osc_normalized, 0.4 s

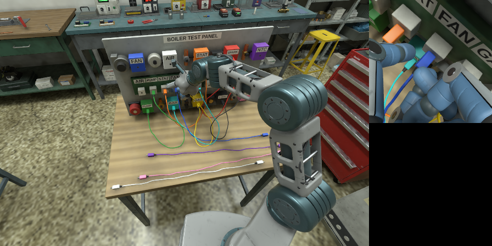R 641 294 190, 47 42 -77, 37 -89 -26, 6, tips 0 -39 157, -23 0 98, 0 -14 135, -2 0 151. Base. Head 9 50. Camera 18 175 697, 64 10 -76, 15 -99 0

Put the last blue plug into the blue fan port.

[-0.288, -0.260, 0.297, 0.004, -0.002, -0.332, 0.87, 0.000, 0.000, 0.000, 0.000, 0.000, 0.000, 0.000, 0.000, 0.000, 0.000, 0.000, 0.000, 0.000, 0.000, 0.001, 0.000, 0.000]
